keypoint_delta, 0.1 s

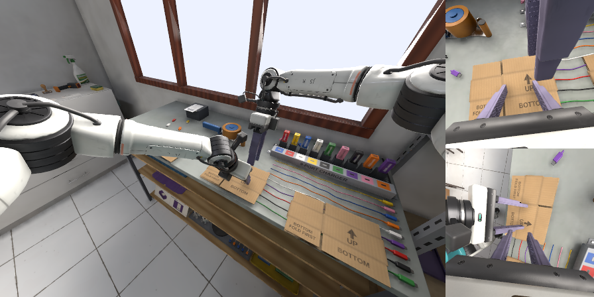R 111 357 398, -14 96 -24, 52 28 81, 40. L 64 452 398, 29 86 43, 84 -1 -55, 70. Base. Head -7 38. Camera 478, 0 61 79, 100 0 0

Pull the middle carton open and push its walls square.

R503544512498501504498499504 L490504476498502498498502498 B500500500
